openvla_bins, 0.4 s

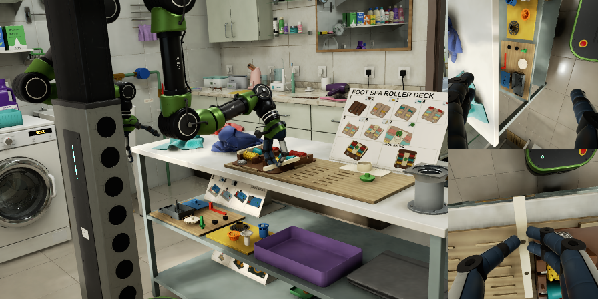R 181 46 1661, 6 97 24, -64 -15 76, 7, tips 0 -13 144, 12 12 146, -12 12 146. L -324 -14 1902, 46 71 53, -60 69 -41, 126, tips 0 75 145, 12 -74 147, -12 -74 147. Base. Camera 509, -7 -97 -24

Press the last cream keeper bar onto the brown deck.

162 106 172 136 124 133 0 128 128 128 128 128 128 128 128 128 128 128 128 128 128 128 255 128 128 128 128 128 128 128 128 128 128 128 128
